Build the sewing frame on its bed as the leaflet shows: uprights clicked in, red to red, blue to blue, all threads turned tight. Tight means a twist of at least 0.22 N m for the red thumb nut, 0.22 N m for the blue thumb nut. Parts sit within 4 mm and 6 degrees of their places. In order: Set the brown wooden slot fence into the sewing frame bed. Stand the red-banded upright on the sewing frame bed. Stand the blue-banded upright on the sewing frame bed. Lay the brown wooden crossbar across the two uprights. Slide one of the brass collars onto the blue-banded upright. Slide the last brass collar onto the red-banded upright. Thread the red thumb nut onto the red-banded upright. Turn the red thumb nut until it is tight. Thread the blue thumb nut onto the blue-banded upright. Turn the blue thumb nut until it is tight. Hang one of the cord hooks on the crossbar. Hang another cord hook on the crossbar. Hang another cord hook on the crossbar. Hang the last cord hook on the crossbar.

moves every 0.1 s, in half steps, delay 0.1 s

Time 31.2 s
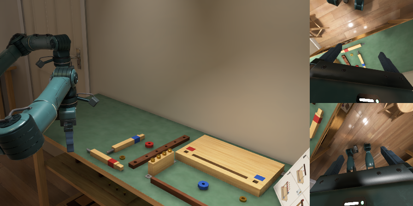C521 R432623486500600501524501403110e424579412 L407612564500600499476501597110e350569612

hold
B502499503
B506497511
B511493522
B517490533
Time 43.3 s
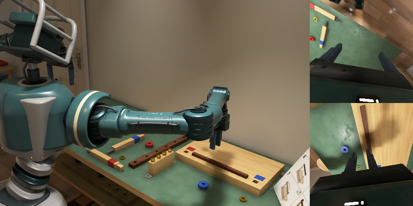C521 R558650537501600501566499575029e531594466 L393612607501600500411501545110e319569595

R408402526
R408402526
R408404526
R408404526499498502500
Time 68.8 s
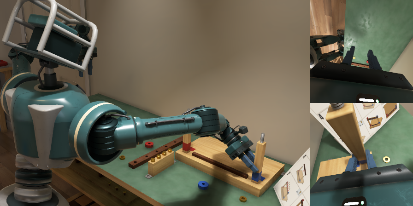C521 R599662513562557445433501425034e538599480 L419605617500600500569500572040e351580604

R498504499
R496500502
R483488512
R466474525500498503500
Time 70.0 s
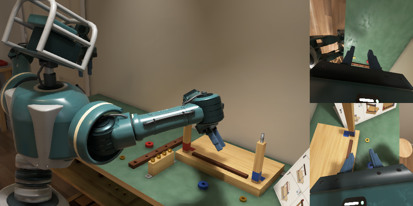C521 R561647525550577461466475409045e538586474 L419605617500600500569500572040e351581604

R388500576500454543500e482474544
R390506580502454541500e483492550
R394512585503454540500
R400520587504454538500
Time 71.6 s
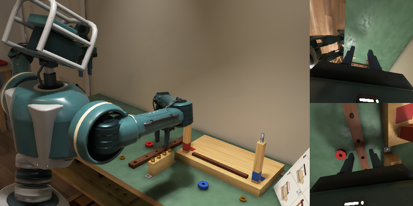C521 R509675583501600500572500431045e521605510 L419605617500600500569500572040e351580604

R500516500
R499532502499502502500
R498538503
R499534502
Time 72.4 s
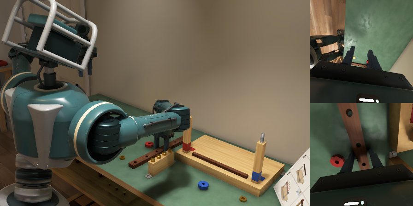C521 R509685583500600499572499430045e519611511 L419605617500600500569500572040e351580604

hold
hold
R500500500502500501460
R500500500502500501460
R500500500500500500460
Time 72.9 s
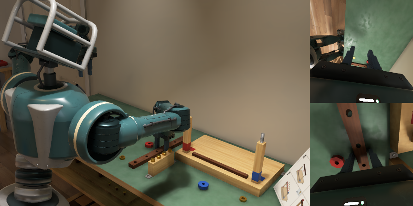C521 R509685583500600500572500430039e519611511 L419605617500600500569500572040e351580604

R500500500500500500465
hold
hold
R500486500
R501458498
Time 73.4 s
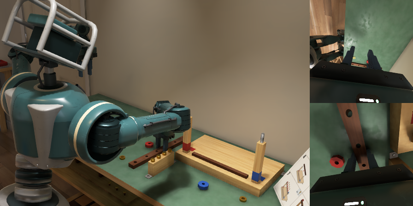C521 R509685583500600500572500430031e520611511 L419605617500600500569500572040e351580604

R512424501500508500500
R528396503498518499500
R541378506498526499500
R548372506500530500500
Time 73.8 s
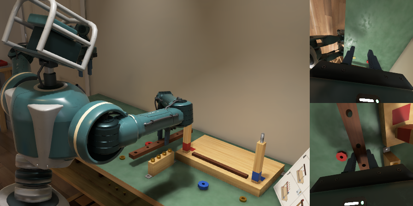C521 R512671583500600500567500426031e522604510 L419605617500600500569500572040e351580604

R549374504500532500500
R551372506500534500500
R552374504500534500500
R554376501500536500500
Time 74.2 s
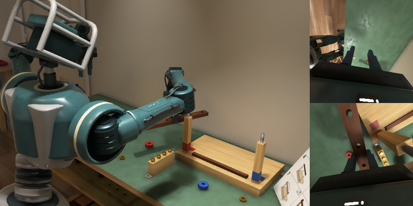C521 R522644584500600500548500412031e521591509 L419605617500600500569500572040e351580604

R568390486498542499500
R587410468500552497500
R600442447501560498500
R609472432500566500500
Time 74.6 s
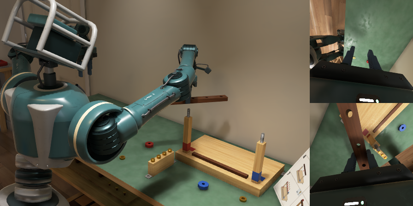C521 R537621581500600500518500402031e518581510 L418605617500600500569500572040e351580604

R605490416500568500500
R592498404498568499500
R572500391498566499500
R551500381500564500500
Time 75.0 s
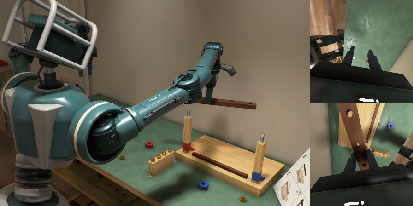C521 R558617564500600500469500405031e527579498 L419605617500600500569500572040e351580604

R531504398500552500500
R516512429500534503500
R505518464499518504500
R502516487499506502500
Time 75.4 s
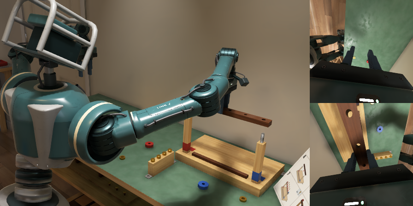C521 R566619542499600501434500425031e537581475 L419605617500600500569500572040e351580604

R501510498500502497500
R500504500500500497500
hold
hold
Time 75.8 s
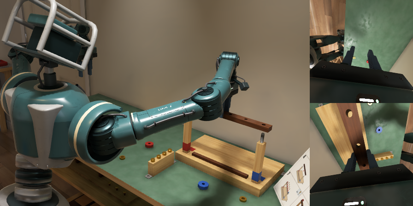C521 R566621541500600500433500426031e537582474 L419605617500600500569500572040e351580604

hold
R502506501502500501500
R502512501503500502500
R503514500502502501500
R503512500500500497500
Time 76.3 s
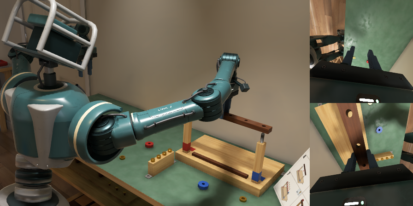C521 R567622541499600501433500426031e537583474 L419605617500600500569500572040e351580604

R500512500
R500512500
R500514500
R500516500
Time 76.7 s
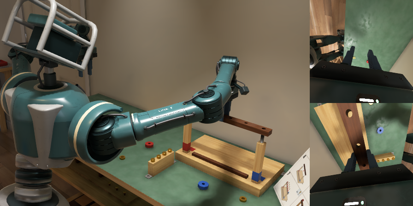C521 R567625541500600501433501426031e538584473 L419605617500600500569500572040e351580604

R500522500
R500526500
R500526500
R500524500e501504496
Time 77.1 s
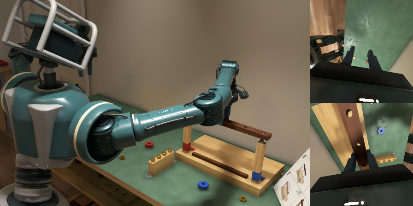C521 R567630541500600501433501426031e538586472 L419605617500600500569500572040e351580604

R500520500
R500514500
R500508500
hold
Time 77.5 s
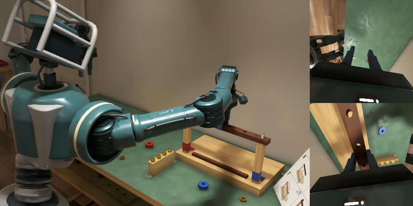C521 R567634541500600501433501426031e539587472 L418605617500600500569500572040e351581604

hold
R500506500500502500514
hold
R500502500500500500500
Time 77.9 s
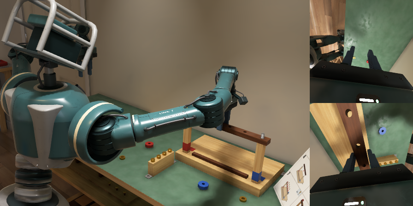C521 R567635541500600501432501426045e539587472 L419605617500600500569500572040e351581604

hold
R501486496500498500500
R503464490500494500500
R514458461500478500500
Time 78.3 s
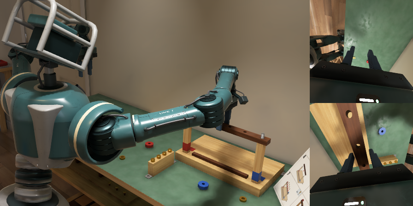C521 R567633541500600501433501425045e539587472 L419605617500600500569500572040e351581604

R531476416500452500500
R543498382500434500500
R544512371500428500500
R538538389500434500500
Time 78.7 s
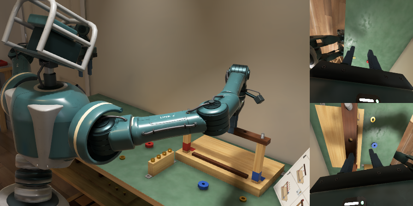C521 R574629522500600501464501407045e540586459 L419605617500600500569500572040e351581604

R529580414497444500500
R523616440497456500500e496536449
R518630453499462502500
R514628461500466500500
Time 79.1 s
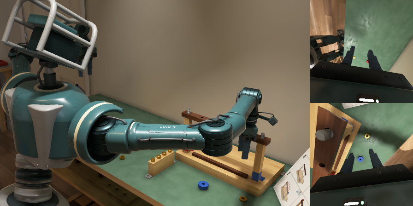C521 R580647505500600500502500400045e539593443 L419605617500600500569500572040e351581604

R513626462500468500500
R510608470500476500500
R506578482500486500500
R502546494
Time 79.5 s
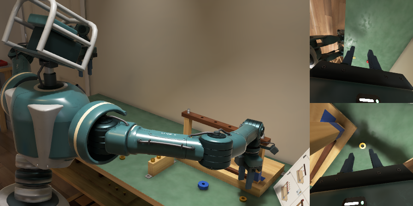C521 R582673498500600500523500403045e539602439 L419605617500600500569500572040e351580604

R500520500
hold
hold
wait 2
R501516498500500500494
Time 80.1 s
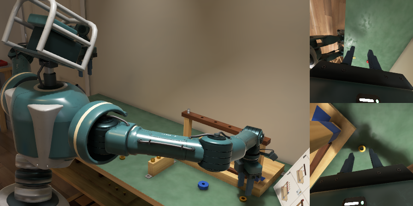C521 R582675498500600500524500403045e539603439 L419605617500600500569500572040e351580604

R502534497
R502540497501498498500
R501534498
R500528500
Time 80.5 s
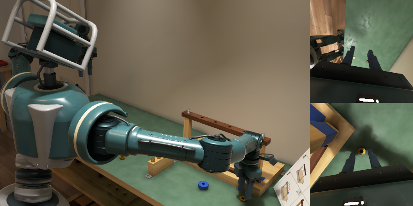C521 R583681497500600500524500403039e539605440 L419605617500600500569500572040e351580604

R500524500
R500516500
hold
hold
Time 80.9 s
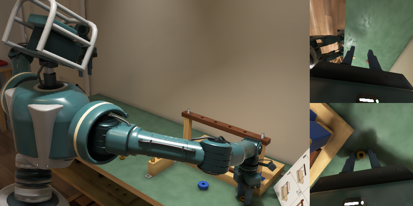C521 R583686497501600500525500403039e539606441 L419605617500600500569500572040e351580604

hold
R500500500500500500461
hold
hold
hold
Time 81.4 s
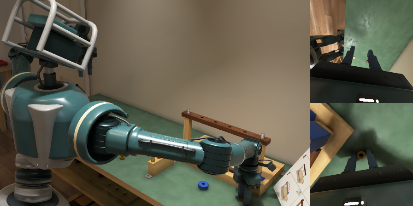C521 R583686497501600500525500403026e539606441 L419605617500600500569500572040e351580604

hold
hold
R500486500
R500458500
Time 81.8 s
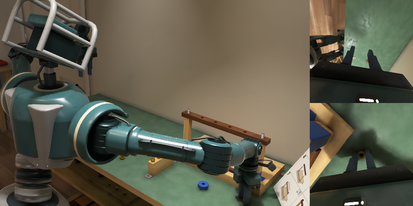C521 R583686497501600500525500403023e539606441 L419605617500600500569500572040e351580604

R503424502e500472490
R507392508e500464493
R510372510499498502500e498462499
R509368512499496502500e501464508
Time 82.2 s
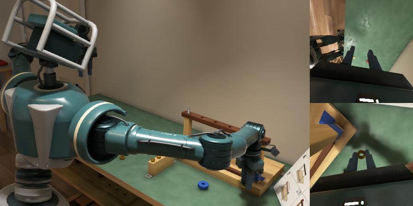C521 R584664498501600500525500403023e539600439 L419605617500600500569500572040e351580604

R510364513e502462517
R510364513500498500500e504456525
R513364512500496500500
R513366512
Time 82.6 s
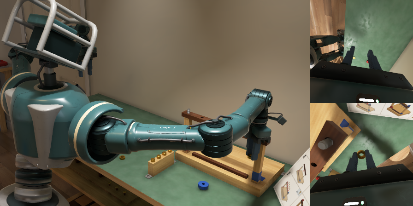C521 R586636501500600501527501404023e539591443 L419605617500600500569500572040e351580604

R522386524500496500500
R538424543
R549456554498496499500
R546486549497494498500
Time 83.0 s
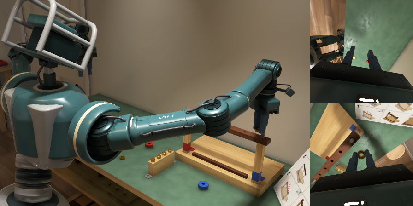C521 R593617508500600501530501405023e539582460 L419605617500600500569500572040e351580604

R534510535495494496500
R518520519498498499500
R510518507503502500500
hold
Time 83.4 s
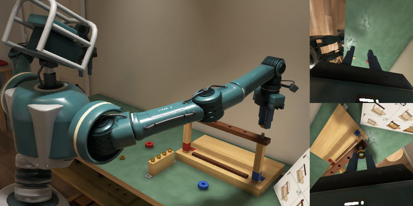C521 R598619513500600499532499405023e538582472 L419605617500600500569500572040e351580604

R500504500
hold
hold
R501508498
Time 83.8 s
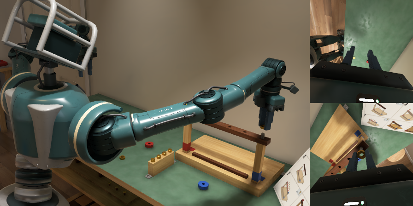C521 R598620513501600500531500405023e538583471 L419605617500600500569500572040e351580604

R501514498497500498500
R500516500
R500514503
R502514501501500498500
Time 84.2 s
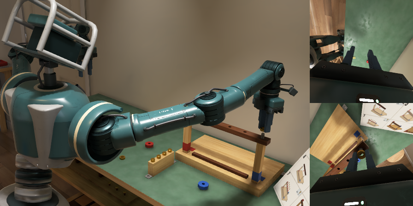C521 R598623513502600499531498405023e538584470 L419605617500600500569500572040e351580604

R500514500503500500500
R500514500
R499514502502500501500
R499516502
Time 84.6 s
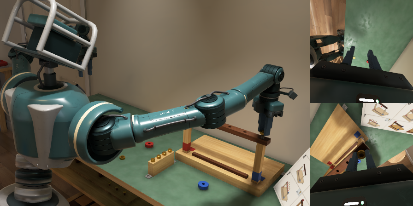C521 R598626514502600500531499405023e539585468 L419605617500600500569500572040e351580604

R500520500
R501520498
R500518500
R500510500
